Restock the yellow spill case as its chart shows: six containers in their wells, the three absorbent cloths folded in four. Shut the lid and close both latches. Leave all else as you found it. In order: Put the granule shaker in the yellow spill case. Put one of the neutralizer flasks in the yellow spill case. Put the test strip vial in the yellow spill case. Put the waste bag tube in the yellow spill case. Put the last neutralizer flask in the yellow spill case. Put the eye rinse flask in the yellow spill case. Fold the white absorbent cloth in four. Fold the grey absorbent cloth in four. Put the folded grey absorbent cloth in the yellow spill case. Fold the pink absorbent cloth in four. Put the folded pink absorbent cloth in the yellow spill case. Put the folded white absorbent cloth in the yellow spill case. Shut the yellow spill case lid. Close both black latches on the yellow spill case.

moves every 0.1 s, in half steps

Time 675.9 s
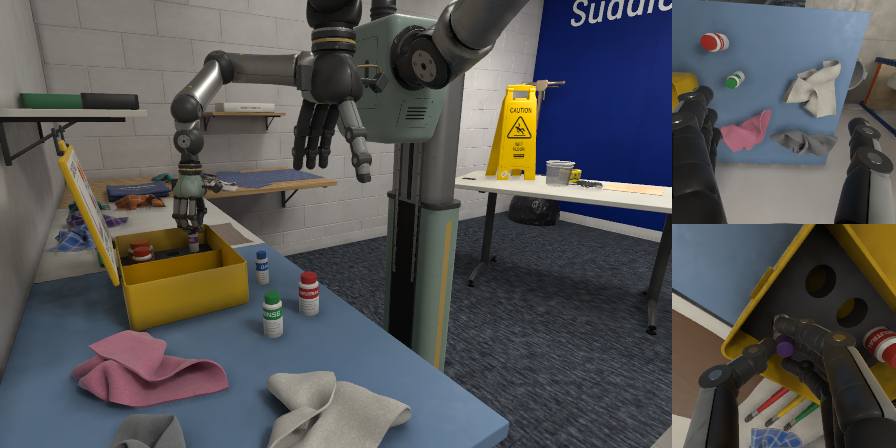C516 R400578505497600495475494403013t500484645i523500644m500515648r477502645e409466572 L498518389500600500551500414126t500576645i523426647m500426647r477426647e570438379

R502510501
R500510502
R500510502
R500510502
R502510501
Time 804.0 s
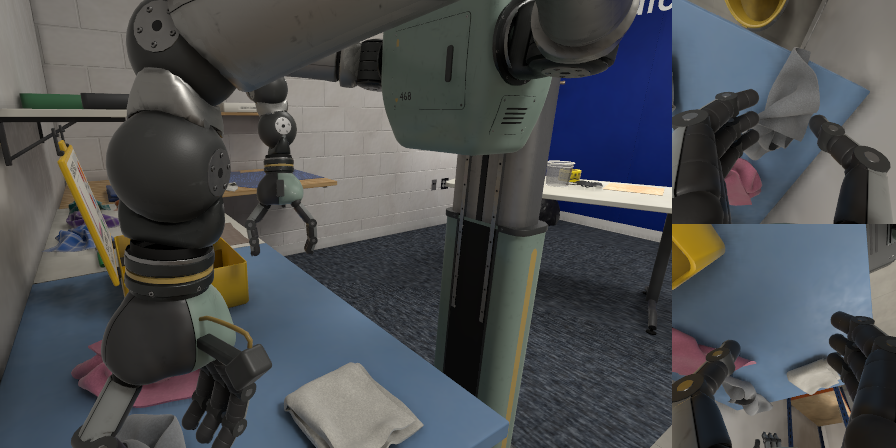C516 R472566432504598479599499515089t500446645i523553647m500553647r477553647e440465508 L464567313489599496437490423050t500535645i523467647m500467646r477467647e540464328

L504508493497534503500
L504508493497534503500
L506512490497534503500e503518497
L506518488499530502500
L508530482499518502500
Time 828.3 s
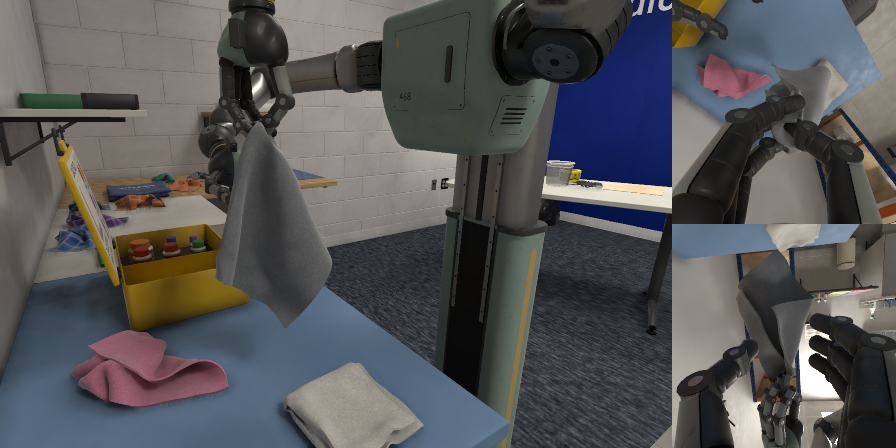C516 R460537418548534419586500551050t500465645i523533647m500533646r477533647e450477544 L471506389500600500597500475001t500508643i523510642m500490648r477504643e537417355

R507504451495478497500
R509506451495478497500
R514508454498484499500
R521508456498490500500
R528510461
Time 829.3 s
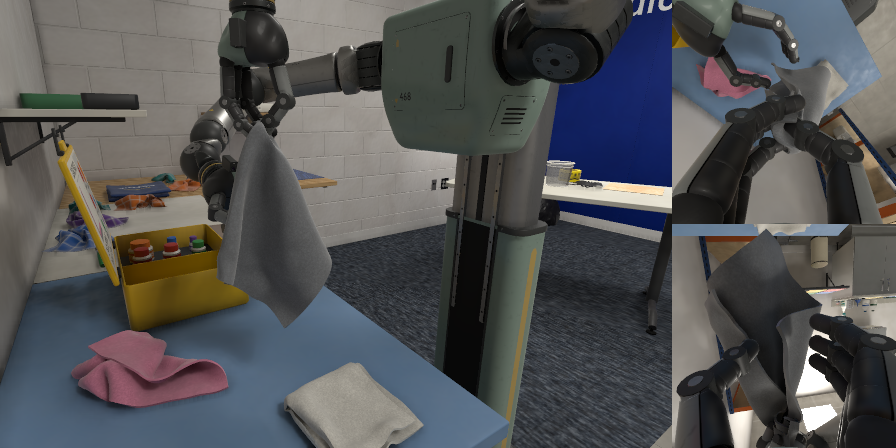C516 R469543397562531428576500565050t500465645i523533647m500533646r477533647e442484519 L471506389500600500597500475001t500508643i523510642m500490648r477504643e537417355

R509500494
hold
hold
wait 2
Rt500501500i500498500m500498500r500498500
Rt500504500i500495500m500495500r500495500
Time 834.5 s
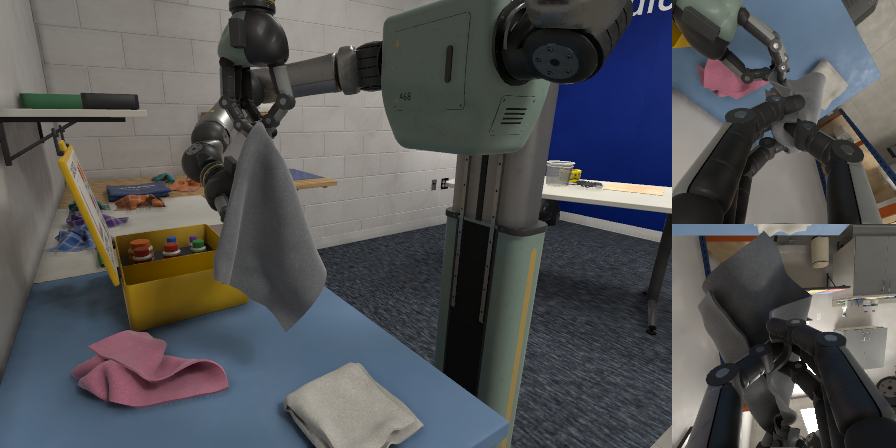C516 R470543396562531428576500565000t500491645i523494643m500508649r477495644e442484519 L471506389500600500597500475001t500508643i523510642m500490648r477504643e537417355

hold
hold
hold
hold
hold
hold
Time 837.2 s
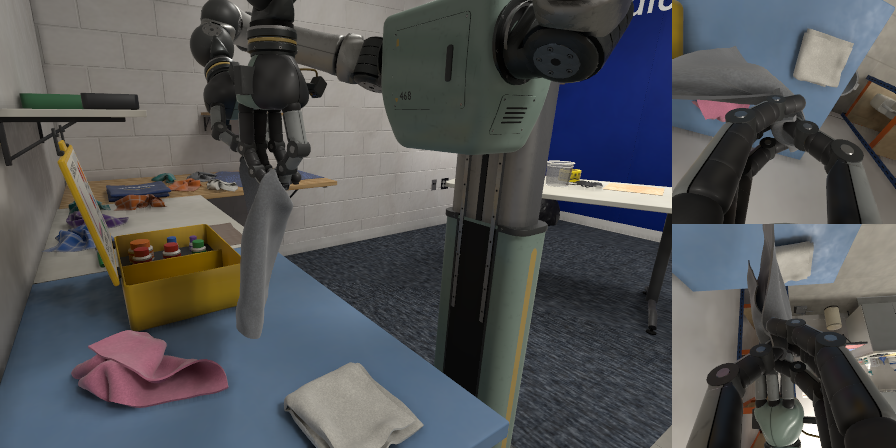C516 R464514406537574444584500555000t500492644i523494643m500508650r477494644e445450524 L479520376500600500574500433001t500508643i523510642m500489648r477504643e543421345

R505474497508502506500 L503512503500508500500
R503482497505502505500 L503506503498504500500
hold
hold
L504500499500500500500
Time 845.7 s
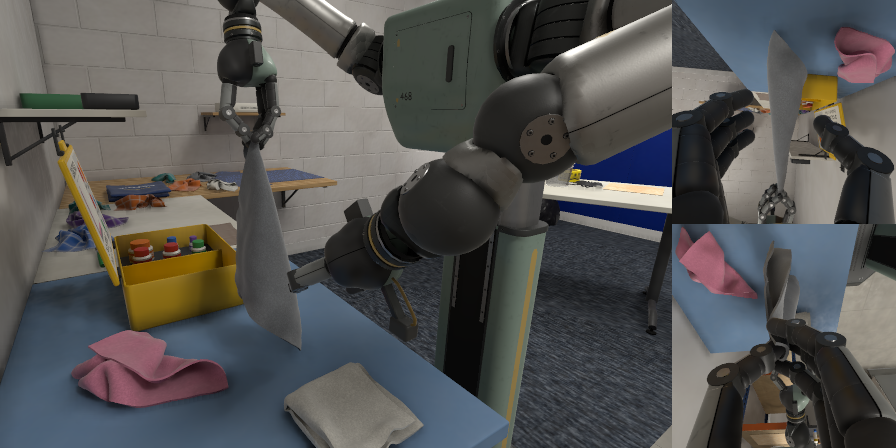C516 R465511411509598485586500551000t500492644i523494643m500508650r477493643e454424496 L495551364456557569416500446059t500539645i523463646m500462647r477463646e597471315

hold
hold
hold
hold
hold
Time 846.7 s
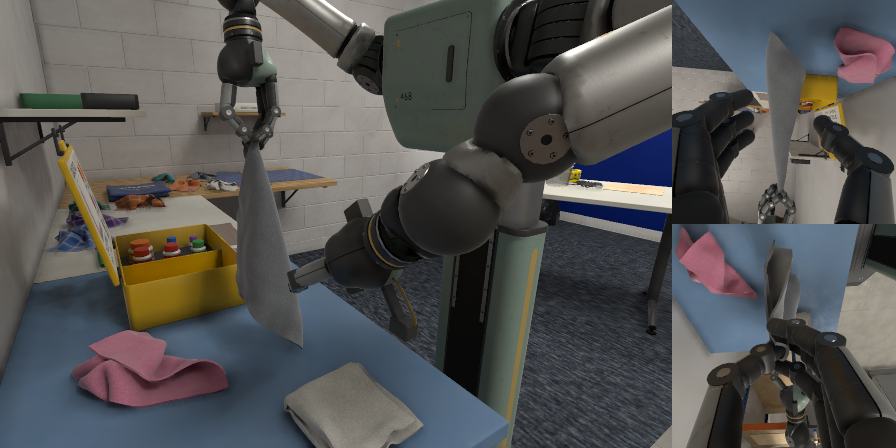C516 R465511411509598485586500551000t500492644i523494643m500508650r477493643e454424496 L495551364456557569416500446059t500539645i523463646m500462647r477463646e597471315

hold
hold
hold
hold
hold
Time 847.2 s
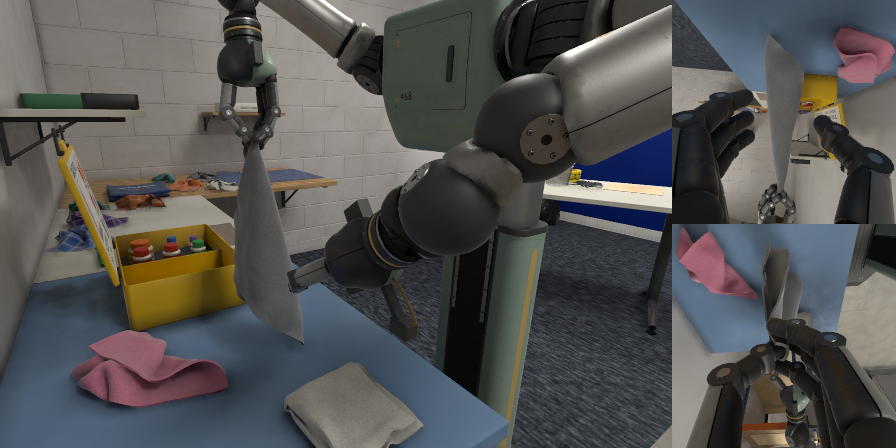C516 R465511411509598485586500551000t500492644i523494643m500508650r477493643e454424496 L495551364456557569416500446059t500539645i523463646m500462647r477463646e597471315

hold
hold
hold
hold
hold
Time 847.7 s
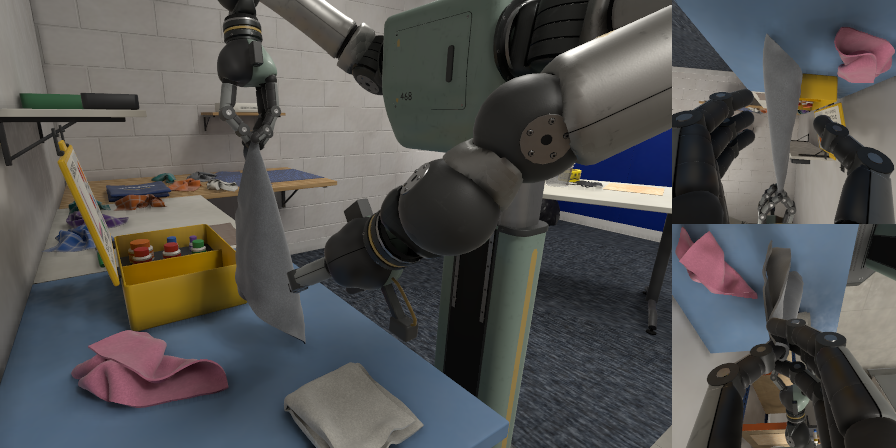C516 R465511411509598485586500551000t500492644i523494643m500508650r477493643e454424496 L495551364456557569416500446059t500539645i523463646m500462647r477463646e597471315

hold
hold
hold
hold
hold
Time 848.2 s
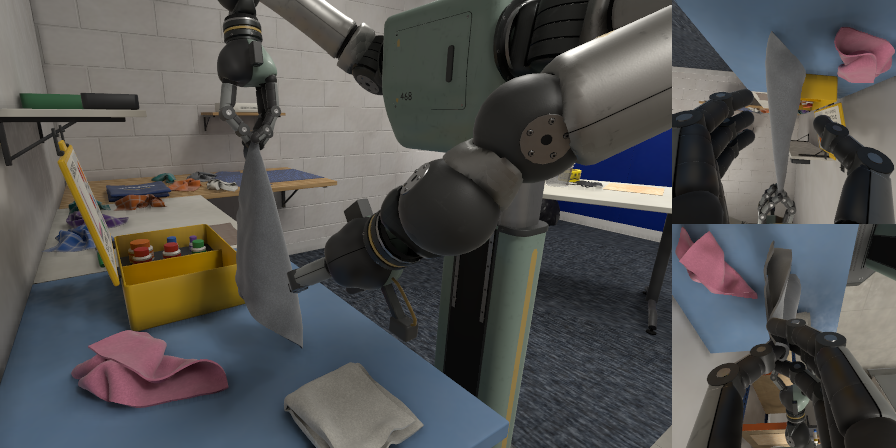C516 R465511411509598485586500551000t500492644i523494643m500508650r477493643e454424496 L495551364456557569416500446059t500539645i523463646m500462647r477463646e597471315

hold
hold
hold
hold
hold
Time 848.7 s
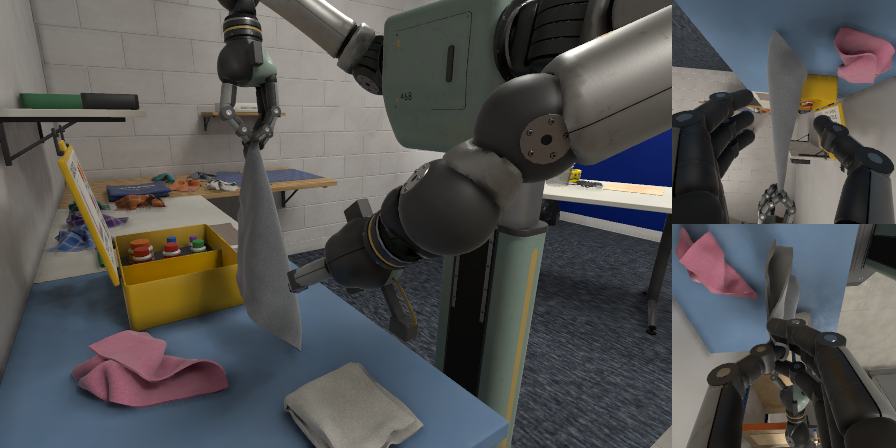C516 R465511411509598485586500551000t500492644i523494643m500508650r477493643e454424496 L495551364456557569416500446059t500539645i523463646m500462647r477463646e597471315

hold
hold
hold
hold
hold
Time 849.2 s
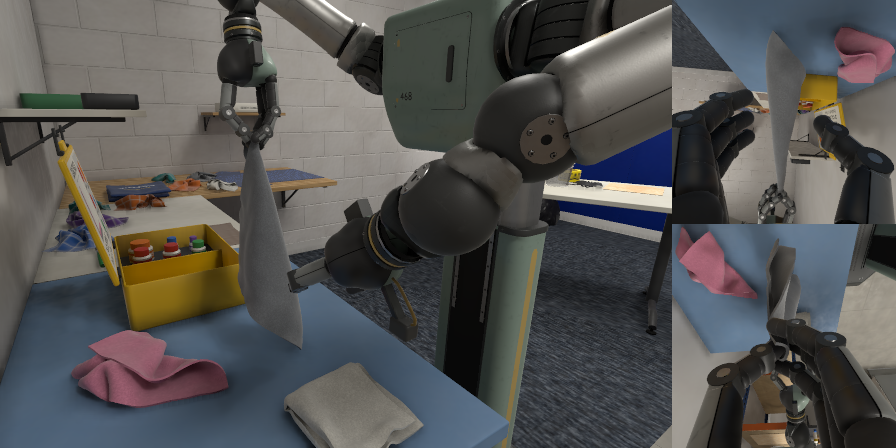C516 R465511411509598485586500551000t500492644i523494643m500508650r477493643e454424496 L495551364456557569416500446059t500539645i523463646m500462647r477463646e597471315

hold
hold
hold
hold
hold
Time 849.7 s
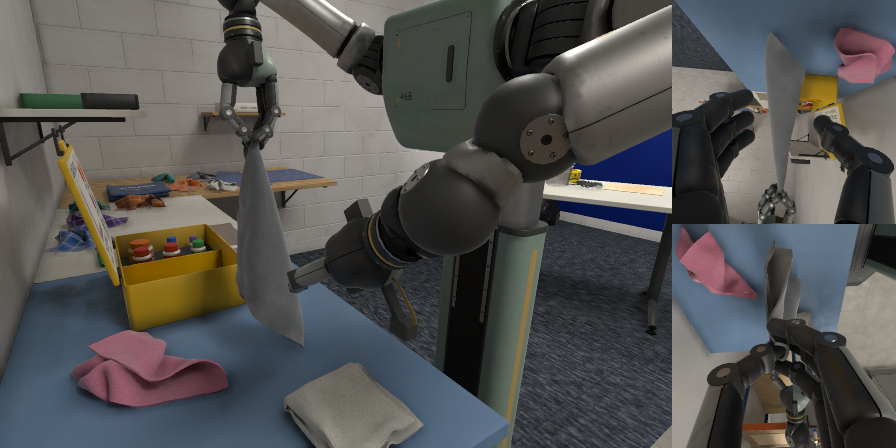C516 R465511411509598485586500551000t500492644i523494643m500508650r477493643e454424496 L495551364456557569416500446059t500539645i523463646m500462647r477463646e597471315

hold
hold
hold
hold
hold
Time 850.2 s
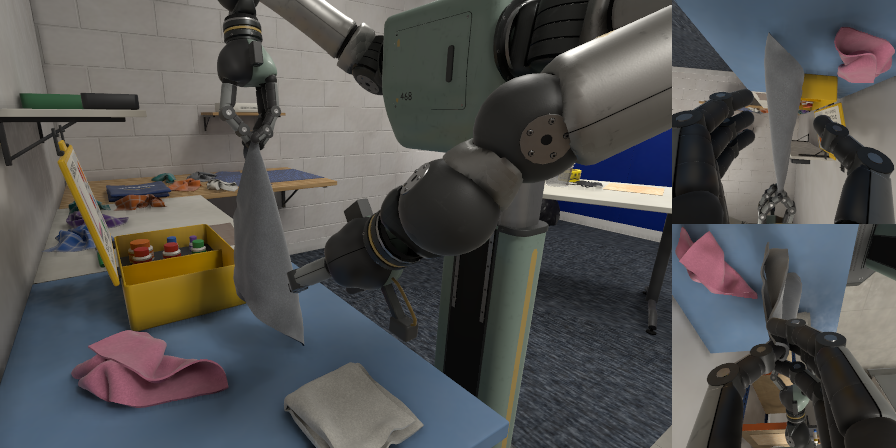C516 R465511411509598485586500551000t500492644i523494643m500508650r477493643e454424496 L495551364456557569416500446059t500539645i523463646m500462647r477463646e597471315

hold
hold
hold
hold
R501498504502506500500 Lt500497500i500502500m500503500r500502500
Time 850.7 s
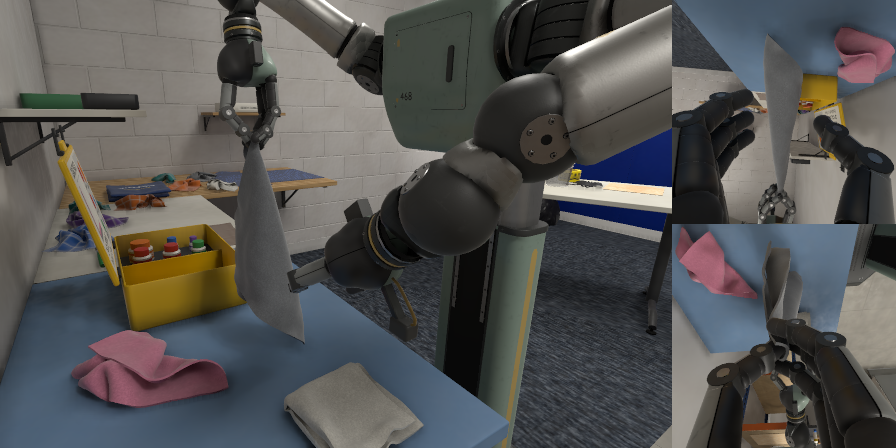C516 R465511411509598485586500551000t500492644i523494643m500508650r477493643e454424496 L495551364456557569416500446059t500539645i523463646m500462647r477463646e597471315

R501498504502512500500 Lt500495500i500505500m500505500r500505500
R500498502502520500500 L503500503500498500500t500495500m500505500
R500498502504526499500 L503500505500498502500t500495500i500505500m500505500r500505500
R503498503504532499500 L503500505502498501500t500497499i500501500m500502499r500501500
R503496503504536501500 L503500505502498501500t500490498i500505500m500505499r500505500
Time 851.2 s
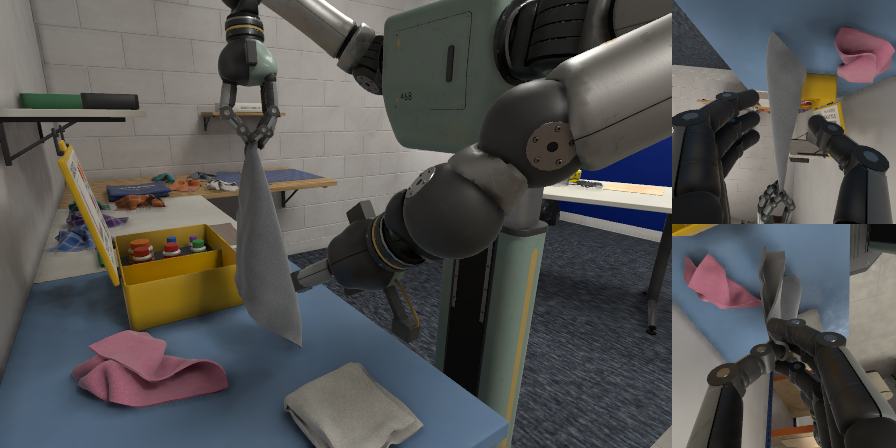C516 R465510411506599486596498529000t500492644i523494643m500508650r477493643e454424495 L496551364454556569416500445047t500533645i523468646m500469646r477468646e598472315

R501496504506538501500 L503500505502496501500t500499500i500500501m500501500r500501500
R500498502506538499500e504496483 L503500505t500493499i500504500m500504500r500504500
R502498501506538499500 L503502505500498502500t500503501i500499500m500499501r500499500
R500498502506538499500 L503502505500498502500i500500499r500499500
R500498502504536499500 L503502505502498501500i500499500r500499500
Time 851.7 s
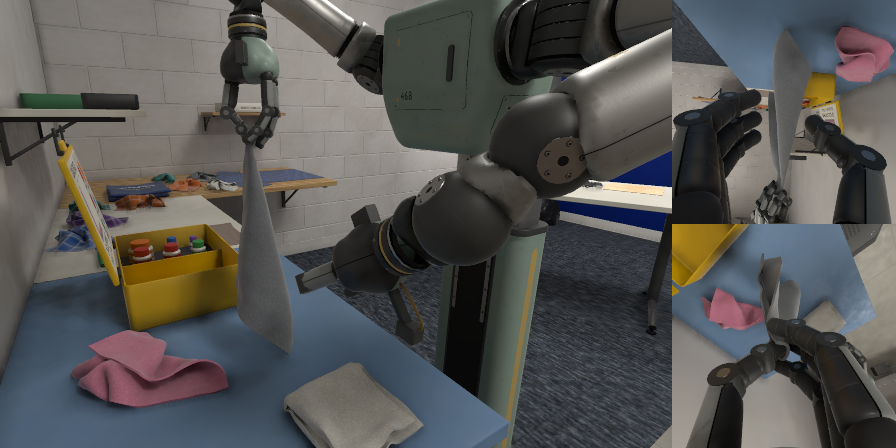C516 R465510410503600491600497493000t500492644i523494643m500508650r477493643e455424491 L496552365452554569418500443043t500531645i523470646m500470647r477469646e599473315

R501498504504536501500 L503500505503498503500
R501498504506538501500e508492484 L503500505502496501500t500501500
R502498501506538499500e519480483 L505500505502496501500
R502496501506536499500 L503500505
R503496503506538499500 L503500505500498502500
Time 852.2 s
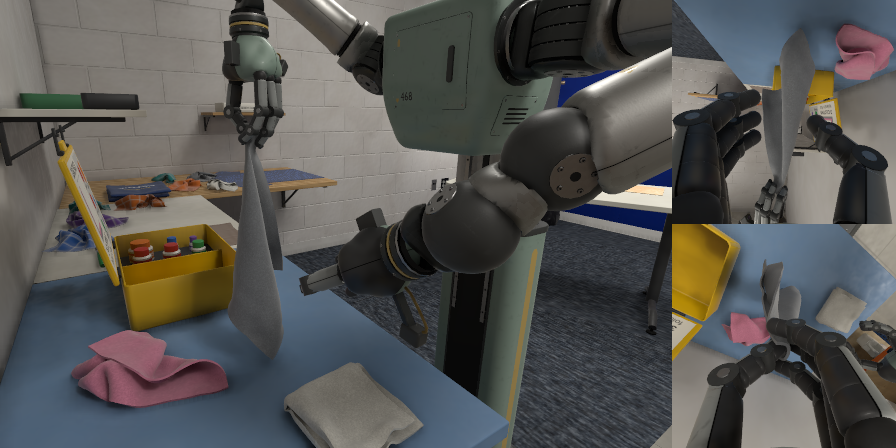C516 R465510410501600496591498460000t500493644i523494643m500508650r477493643e458421487 L497553366449552569419500441045t500532645i523469647m500470647r477469646e601474316

R500498502504538499500e507494484 L503500505502498501500
R499500502504538499500e517482484 L503502505502498501500
R501498504506536501500 L503502505502496501500e507512503
R503498503506536501500 L506500507e509514502
R502498501502538500500 L505500505500498502500
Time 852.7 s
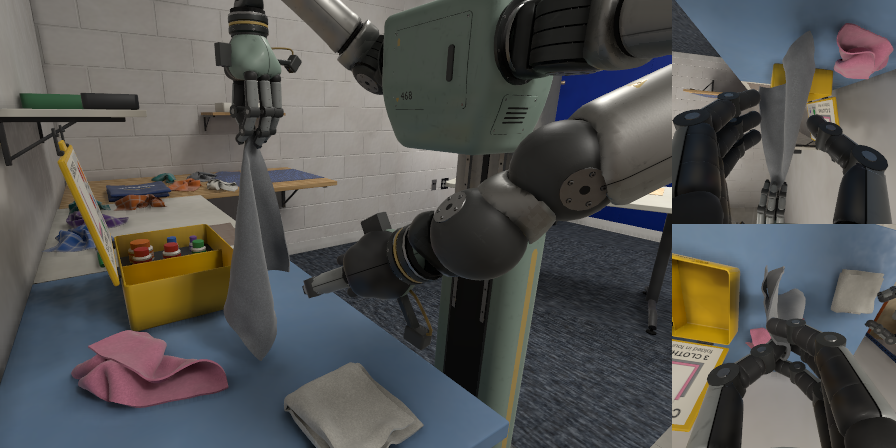C516 R465510410500600500571500430000t500493644i523494643m500508650r477493643e460419484 L498553366447550569421500439045t500532645i523469647m500470647r477469646e603476316

R501498504500538500500 L501500506501498504500
R499498504500538500500e510490498 L502502508503496503500
R499498504500538500500
R503496503500538500500e503496497 L505500505502498501500
R503498503500538500500 L505500503502498501500
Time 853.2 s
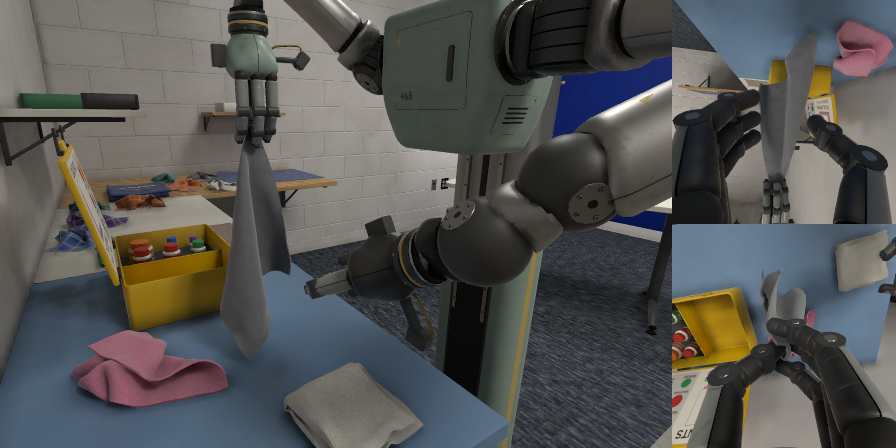C516 R465509410500600500542500409000t500493644i523494643m500508650r477493643e461418484 L498554367444547569422500437045t500532645i523469647m500470647r477469646e605477316

R501498504500536500500 L503502505502498501500
R499498502500538500500 L501502506500496502500
R500498502500538500500e501500498 L503500505500496502500
R503498503500538500500e510488498 L505500505502498501500
R503498503500538500500 L505500505502498501500
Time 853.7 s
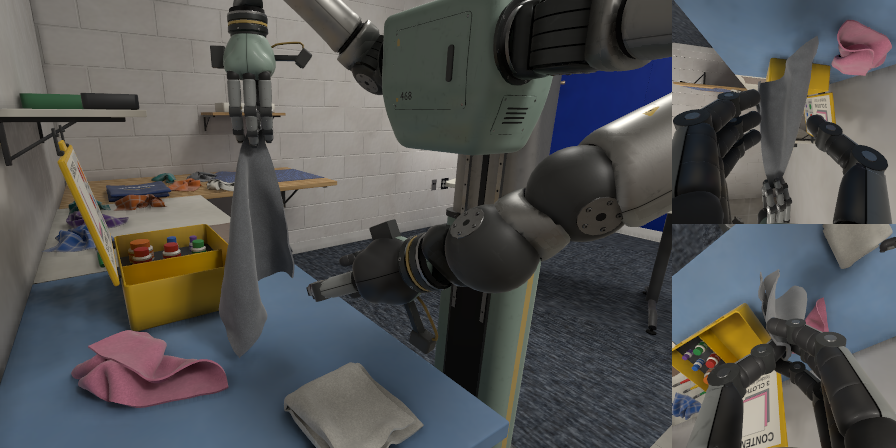C516 R465509410500600501507501400000t500493644i523494643m500508650r477493643e461418483 L499555368442545568424500435045t500532645i523469647m500470647r477469646e606477317

R501498504500538500500 L503502505502498501500
R499498504500538500500e498506499 L501502506502498501500
R499498502498538500500 L501500506500498502500
R500498502498538500500 L503500505500496502500
R503498503500536500500 L503500505502496501500
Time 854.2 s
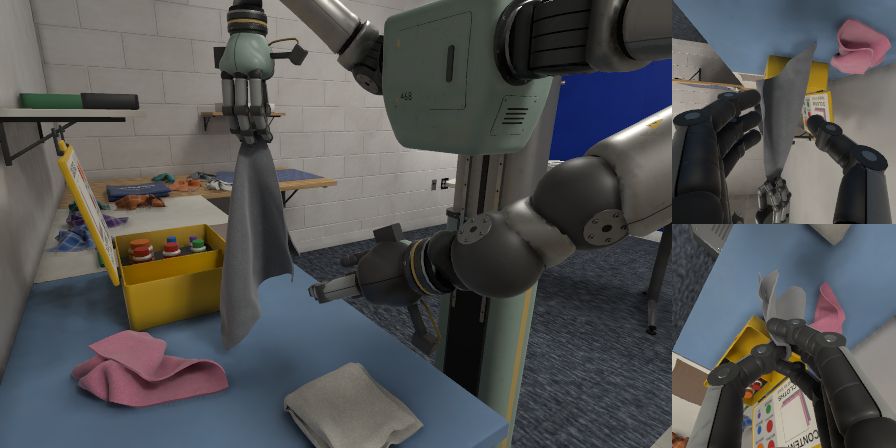C516 R465509410500600500471500404000t500493644i523494643m500508650r477493643e460419484 L499555369439543567426500433045t500532645i523469647m500470647r477469646e607478317

R503498503500532500500e499502494 L503502505502498501500
R501498504500528500500e505492497 L503500503
R501498504500522500500e510488498 L503500503500498502500
R501498504500516500500
R503498503500508500500
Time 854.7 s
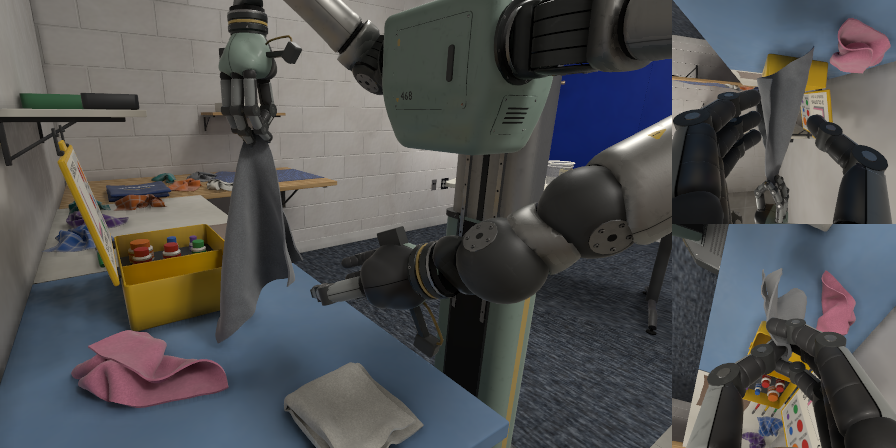C516 R465509410500600500451500413000t500493644i523494643m500508650r477493643e461418484 L500556369438541567427500432045t500532645i523469647m500470647r477469646e608479317

L501498504
hold
hold
hold
hold
hold
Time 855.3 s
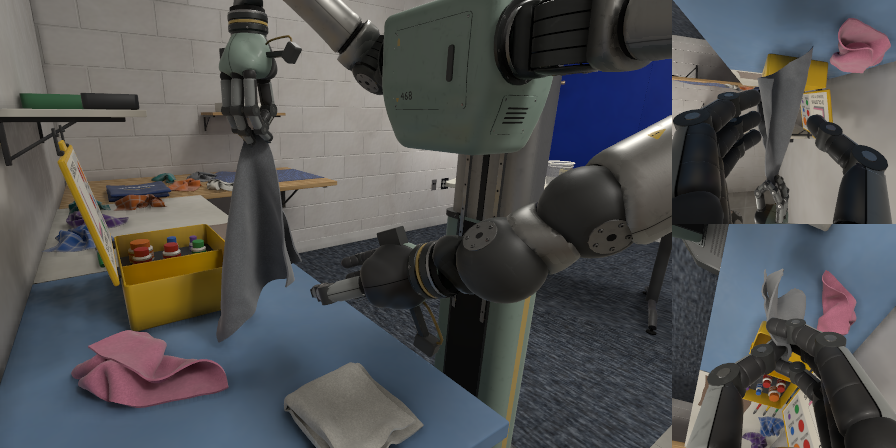C516 R465509410500600501451501413000t500493644i523494643m500508650r477493643e461418483 L500556369438541567427500432045t500532645i523469647m500470647r477469646e608479317

hold
hold
hold
hold
hold
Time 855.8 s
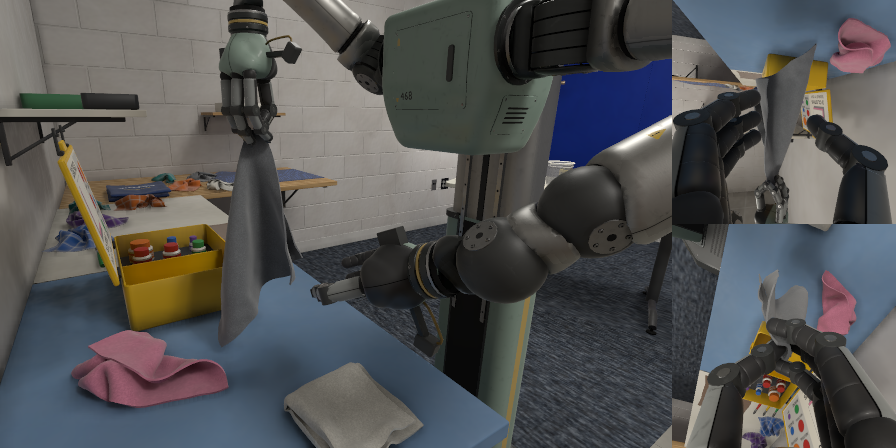C516 R465509410500600501451501413000t500493644i523494643m500508650r477493643e461418483 L500556369438541567427500432045t500532645i523469647m500470647r477469646e608479317

hold
hold
hold
hold
hold
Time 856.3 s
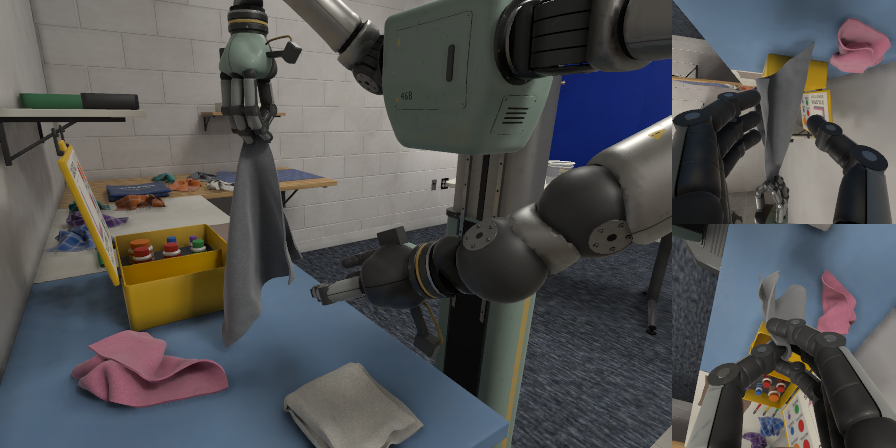C516 R465509410500600501451501413000t500493644i523494643m500508650r477493643e461418483 L500556369438541567427500432045t500532645i523469647m500470647r477469646e608479317

hold
hold
hold
hold
hold
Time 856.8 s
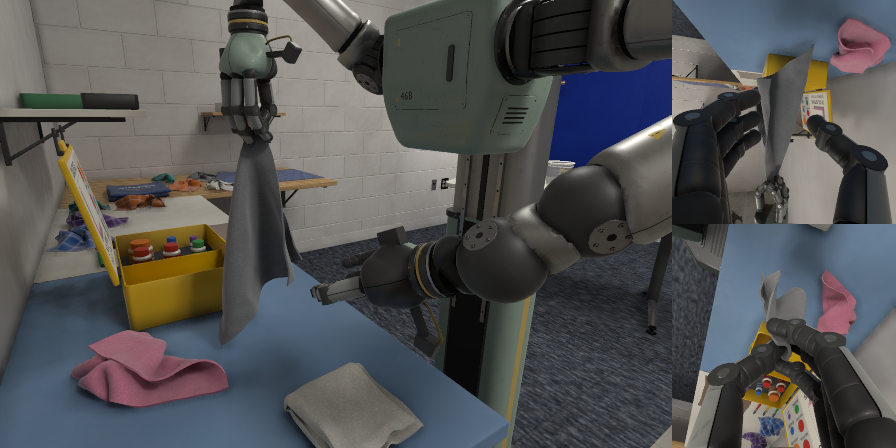C516 R465509410500600501451501413000t500493644i523494643m500508650r477493643e461418483 L500556369438541567427500432045t500532645i523469647m500470647r477469646e608479317

hold
hold
hold
hold
hold
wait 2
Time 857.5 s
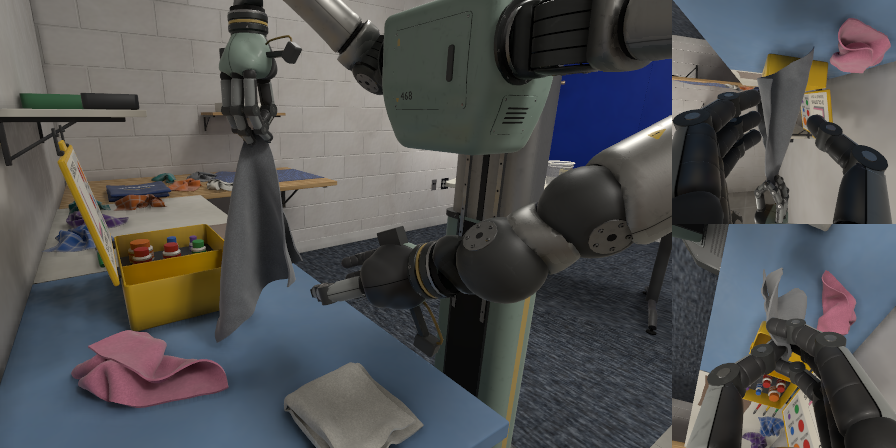C516 R465509410500600501451501413000t500493644i523494643m500508650r477493643e461418483 L500556369438541567427500432045t500532645i523469647m500470647r477469646e608479317

L496500507500506500500t500496500i500504500m500504500r500503500
L489500513502512500500t500497500i500501500m500502500r500501500
L482502521502518500500t500491498i500505499m500506499r500505499
L475506524500524500500t500498500i500502500m500502500r500502500
L468506530500530502500t500495499i500503500m500503499r500502500
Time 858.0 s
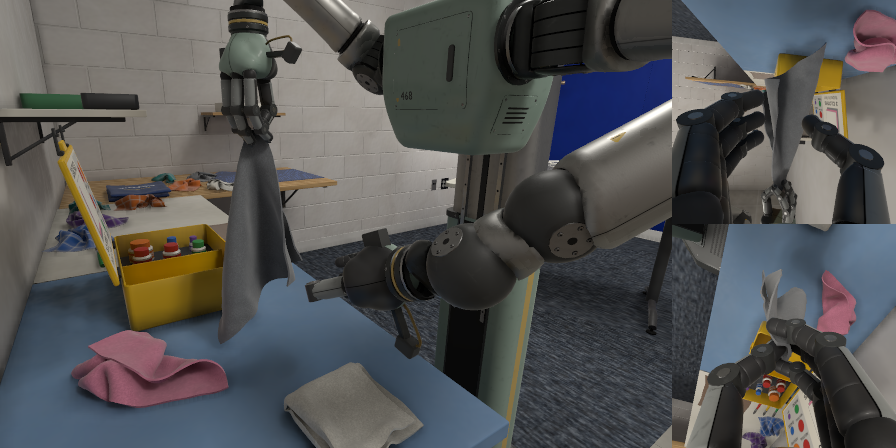C516 R465509410500600501451501413000t500493644i523494643m500508650r477493643e461418483 L496557373447541575418500442035t500527644i523473646m500474647r477473646e598479315

L467506534502534501500t500501501m500500501
L465508537502536500500i500501500m500499500
L465508537502536500500m500499500
L465506537500536502500t500501500
L465508537500536502500
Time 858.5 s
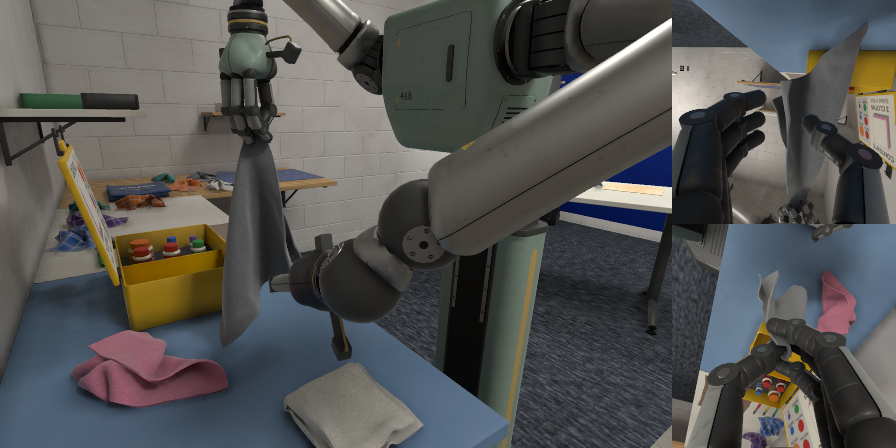C516 R465509410500600501451501413000t500493644i523494643m500508650r477493643e461418483 L487559382475539589404500473036t500527645i523474646m500474647r477473646e571481316

L465508537502534500500
L465508537502534500500
L469506534500530502500
L472504531500528502500
L479504525500522500500
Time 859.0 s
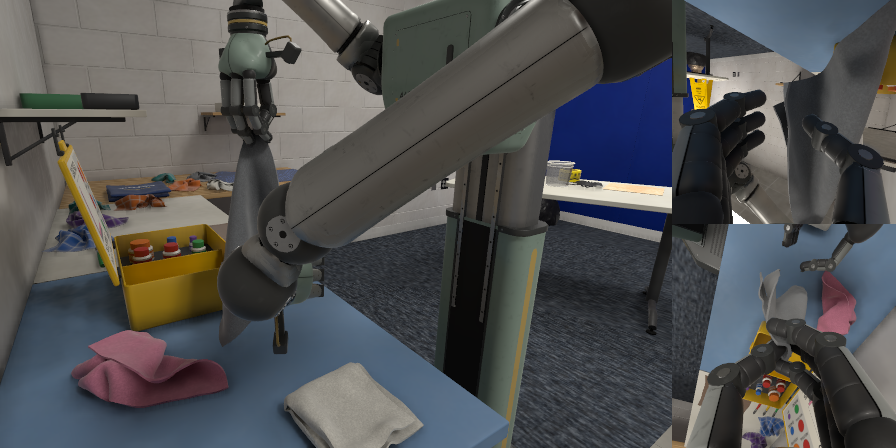C516 R465509410500600501451501413000t500493644i523494643m500508650r477493643e461418483 L479562391502537593400500503037t500528645i523474646m500474647r477473646e546482325

L486502518500514500500
R500498502 L496500509500506500500
hold
hold
hold
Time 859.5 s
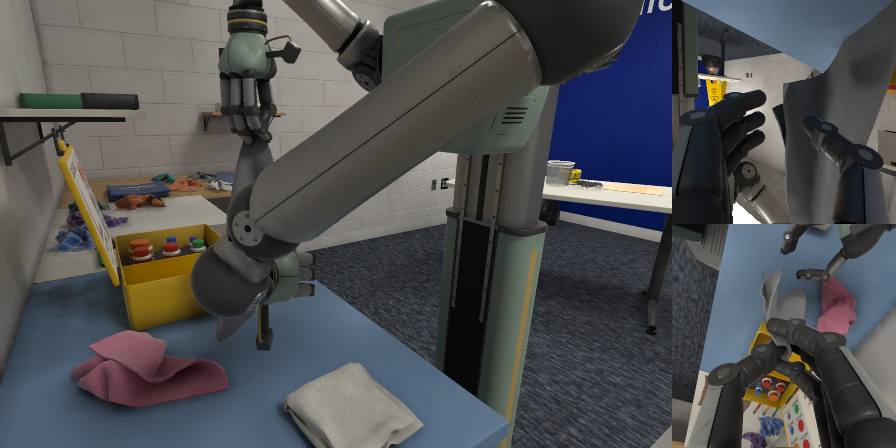C516 R465509410500600501451501413000t500493644i523494643m500508650r477493643e461418483 L477562393509537592400500509037t500528645i523474646m500474647r477473646e540482328

hold
hold
hold
hold
hold
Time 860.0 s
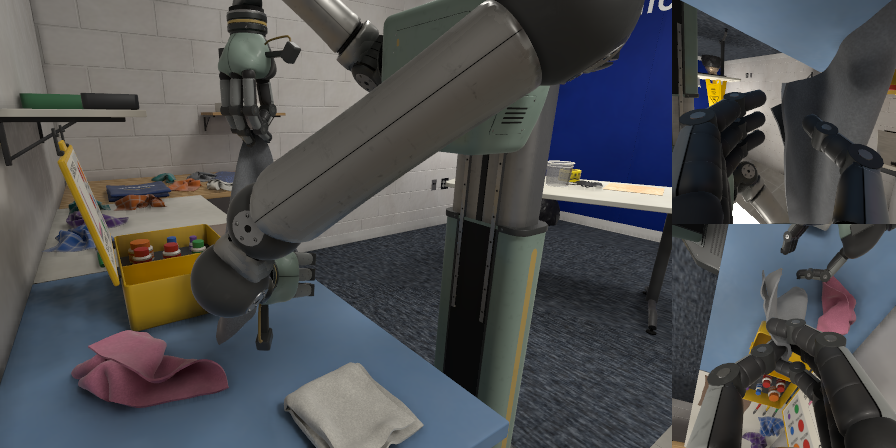C516 R465509410500600501451501413000t500493644i523494643m500508650r477493643e461418483 L477562393509537592400500509037t500528645i523474646m500474647r477473646e540482328

hold
hold
hold
hold
hold
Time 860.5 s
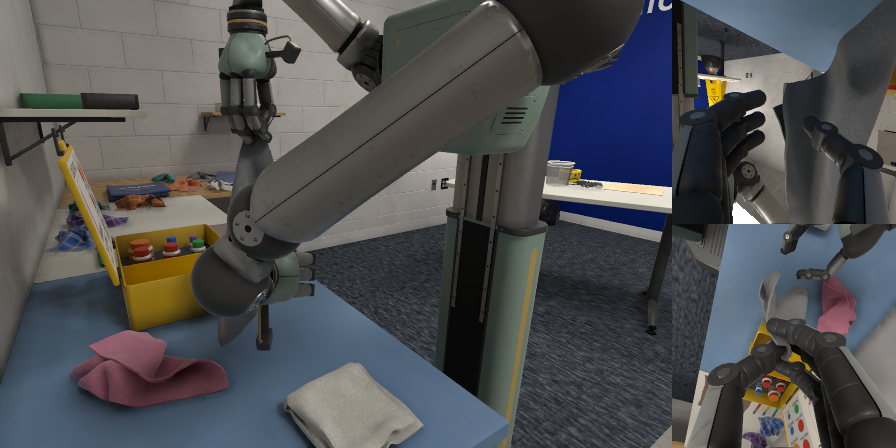C516 R465509410500600501451501413000t500493644i523494643m500508650r477493643e461418483 L477562393509537592400500509037t500528645i523474646m500474647r477473646e540482328

hold
hold
hold
hold
hold
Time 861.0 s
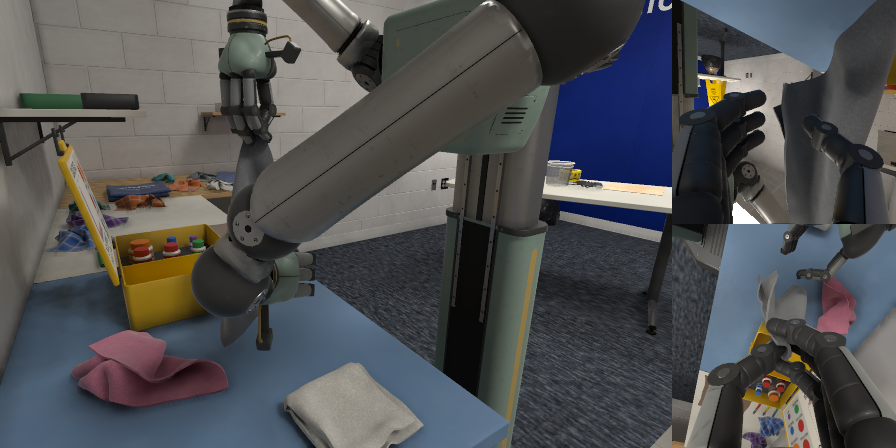C516 R465509410500600501451501413000t500493644i523494643m500508650r477493643e461418483 L477562393509537592400500509037t500528645i523474646m500474647r477473646e540482328

hold
L502500510
L503504520
L503508530
L503510538
L504510542
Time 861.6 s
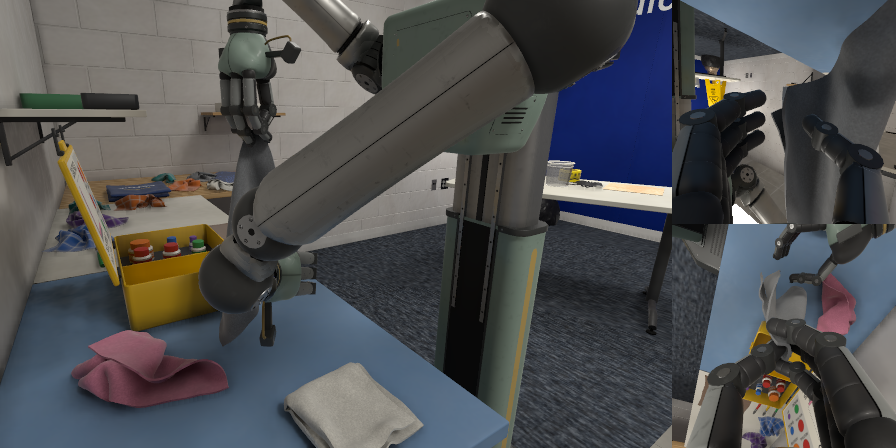C516 R465509410500600501451501413000t500493644i523494643m500508650r477493643e461418483 L478564398509537592400500509037t500528645i523474646m500474647r477473646e539484329

L504510542
L503510540
L503510538
L501508533
L502504524
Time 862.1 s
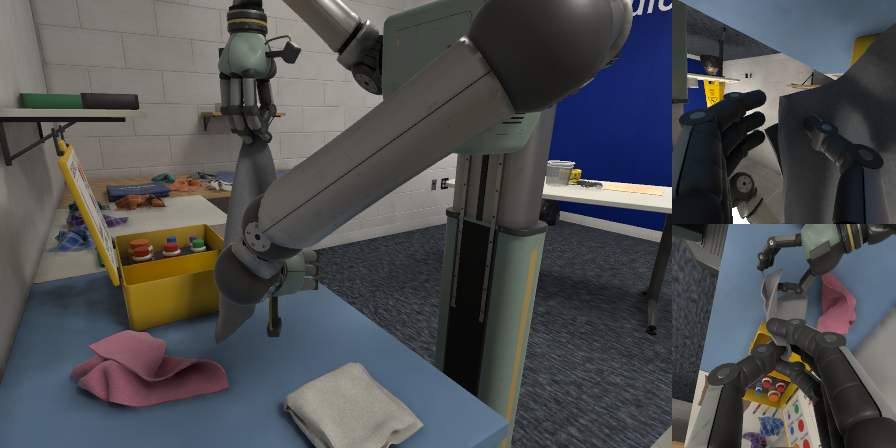C516 R465509410500600500451501413000t500493644i523494643m500508650r477493643e461418483 L478567408509537592400500509037t500528645i523474646m500474647r477473646e537487331

L503502514
hold
hold
hold
hold
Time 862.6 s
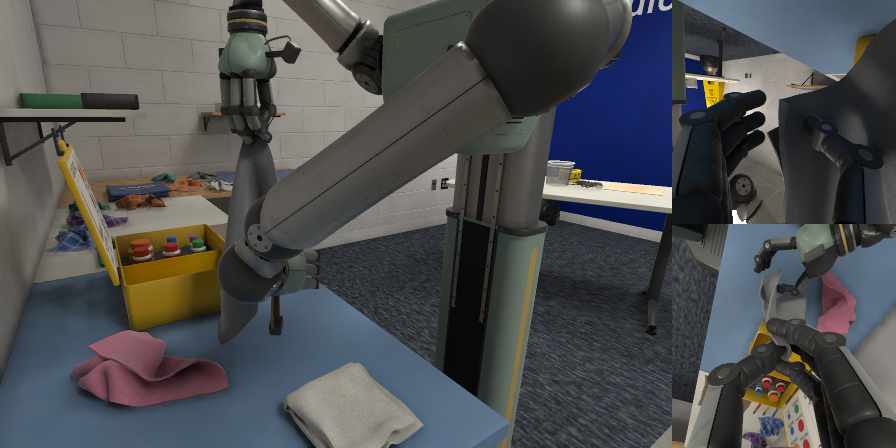C516 R465509410500600501451501413000t500493644i523494643m500508650r477493643e461418483 L478567410509537592400500509037t500528645i523474646m500474647r477473646e537488331

L500498502
hold
hold
hold
hold
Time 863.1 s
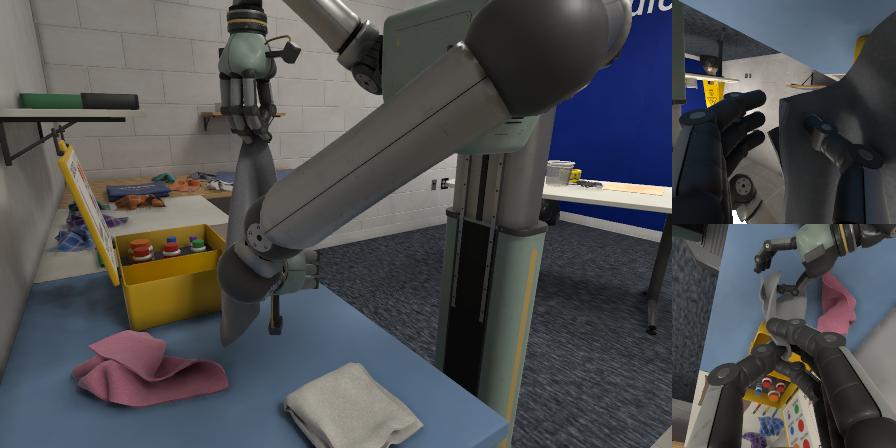C516 R465509410500600501451501413000t500493644i523494643m500508650r477493643e461418483 L478567410508537592400500509037t500528645i523474646m500474647r477473646e537488331

hold
hold
hold
hold
hold
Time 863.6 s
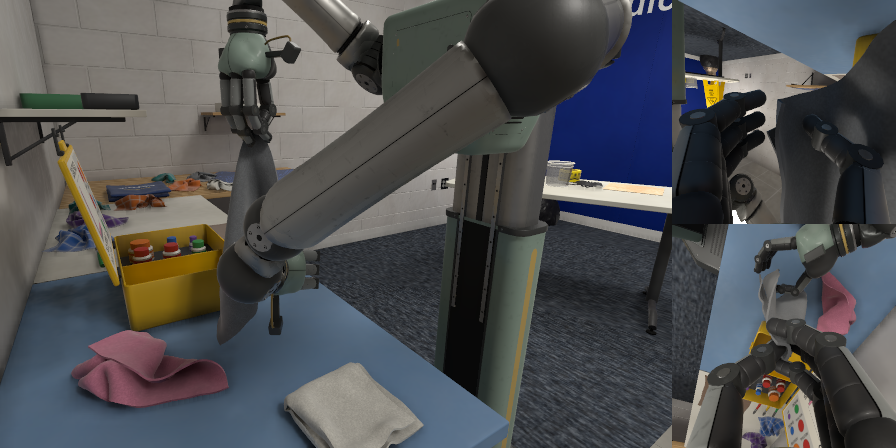C516 R465509410500600500451501413000t500493644i523494643m500508650r477493643e461418483 L478567410508537592400500509037t500528645i523474646m500474647r477473646e537488331

hold
hold
hold
hold
hold
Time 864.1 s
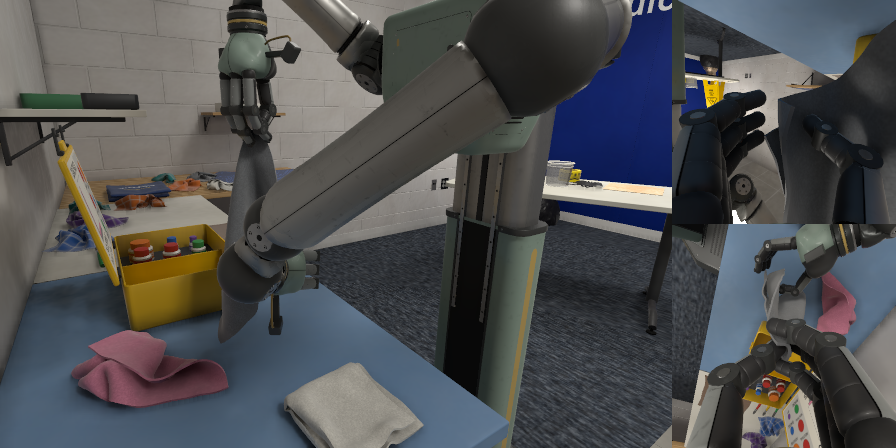C516 R465509410500600500451501413000t500493644i523494643m500508650r477493643e461418483 L478567410508537592400500509037t500528645i523474646m500474647r477473646e537488331

hold
hold
hold
hold
hold
hold
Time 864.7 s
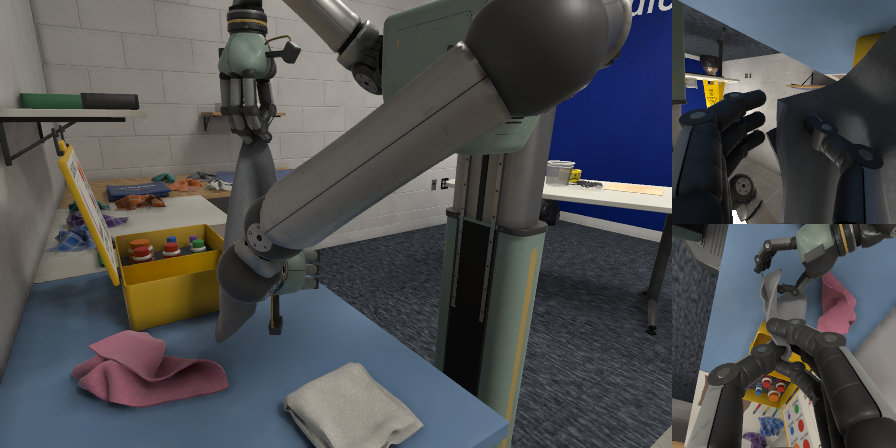C516 R465509410500600500451501413000t500493644i523494643m500508650r477493643e461418483 L478567410508537592400500509037t500528645i523474646m500474647r477473646e537488331

hold
hold
hold
hold
hold
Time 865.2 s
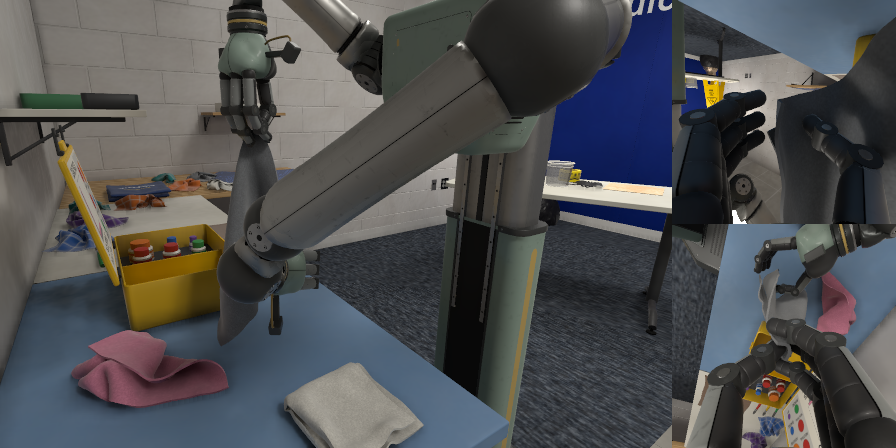C516 R465509410500600500451501413000t500493644i523494643m500508650r477493643e461418483 L478567410508537592400500509037t500528645i523474646m500474647r477473646e537488331

hold
hold
hold
hold
hold
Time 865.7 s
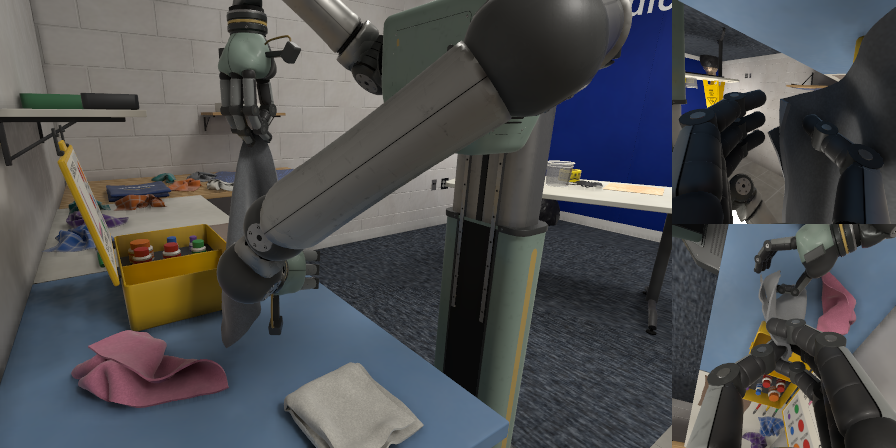C516 R465509410500600500451501413000t500493644i523494643m500508650r477493643e461418483 L478567410508537592400500509037t500528645i523474646m500474647r477473646e537488331

L501498494t500498500i500502500m500502500r500501500
L499496488t500495500i500505500m500505500r500504500
L500496490
Lt500495500i500505500m500505500r500504500
Lt500495500i500505500m500505500r500504500
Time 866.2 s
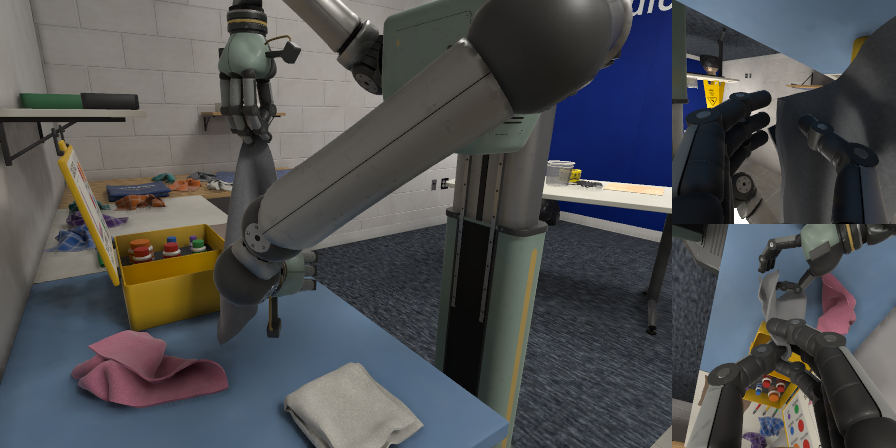C516 R465509410500600501451501413000t500493644i523494643m500508650r477493643e461418483 L478567408508537592400500509026t500523645i523480646m500479647r477478646e537487331

Lt500495500i500504500m500505500r500504500
Lt500495500i500505500m500505500r500504500
Lt500495500i500505500m500505500r500504500
Lt500495500i500505500m500505500r500504500
Lt500495500i500505500m500505500r500504500
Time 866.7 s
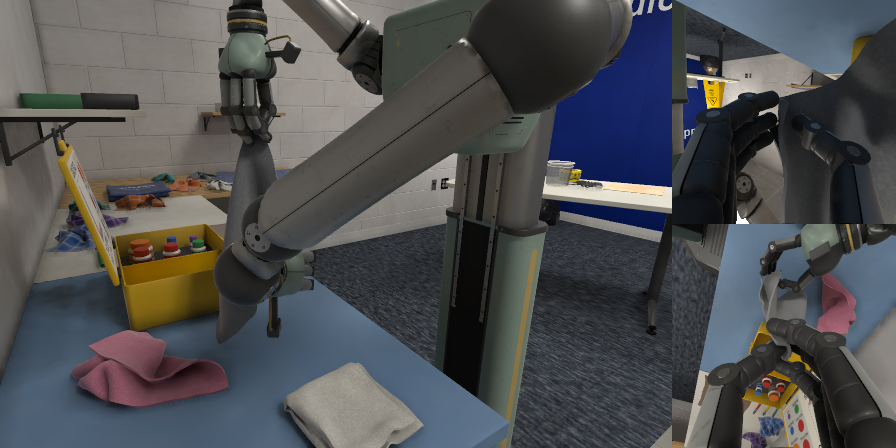C516 R465509410500600501451501413000t500493644i523494643m500508650r477493643e461418483 L478567408508537592400500509012t500516645i523487646m500486647r477484646e537487331

Lt500495500i500505500m500505500r500504500
Lt500495500i500505500m500505500r500504500
Lt500495500i500505500m500505500r500504500
Lt500495500i500505500m500505500r500504500
Lt500495500i500505500m500506500r500504500
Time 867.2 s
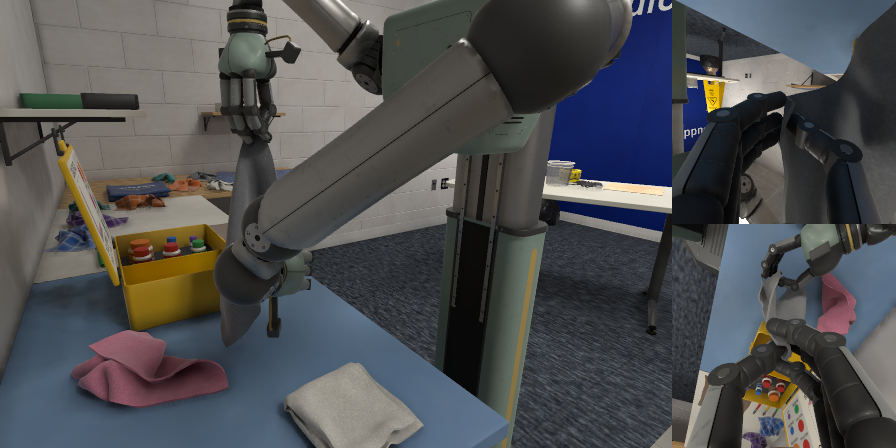C516 R465509410500600500451501413000t500493644i523494643m500508650r477493643e461418483 L478567408509537592400500509001t500510645i523494647m500492648r477489646e537487331

Lt500494500i500505500m500507499r500504500
Lt500493499i500505500m500508499r500504500
Lt500498499m500503499r500504501
Lm500503498r500504500
Lr500505500
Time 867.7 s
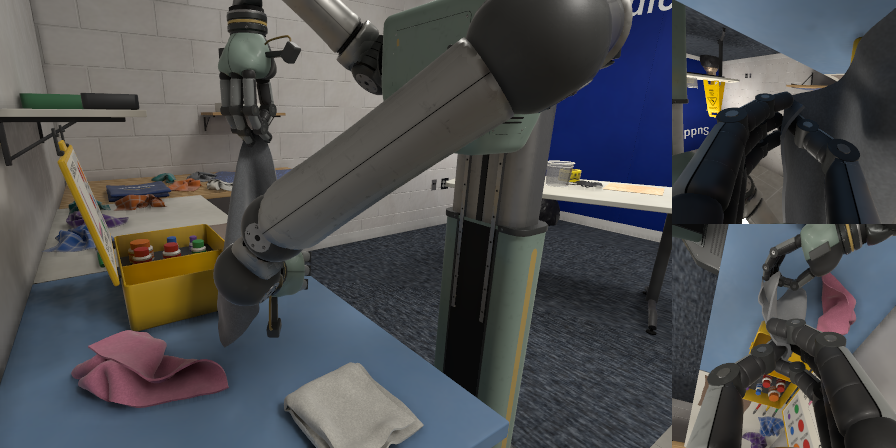C516 R465509410500600500451501413000t500493644i523494643m500508650r477493643e461418483 L478567408509537592400500509001t500510646i523499647m500492648r477495647e537487331

Lt500496498m500505498
Lt500488495i500504498m500509496r500504498
Lt500481490i500508496m500513494r500506496
Lt500476487i500510495m500516493r500508495
hold
